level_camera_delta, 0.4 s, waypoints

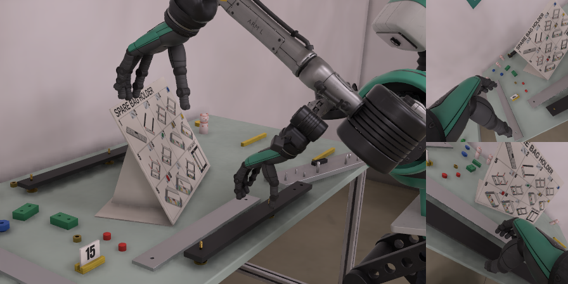R 119 498 1189, -1 100 0, -82 -1 57, 68, tips 15 5 125, 21 88 126, 4 88 125, -12 89 122, -28 91 109. L -85 212 931, -1 100 0, 83 1 -56, 96, tips 15 10 124, 21 -103 125, 4 -104 125, -12 -104 122, -27 -100 104. Base. Camera 569, 1 30 96, 100 -4 0

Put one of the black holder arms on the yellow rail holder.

R501544499500499499501t500500500m500500500r500500500l500500500 L500500500500500500499t500500500i500500501m500500500r500500500l499497498
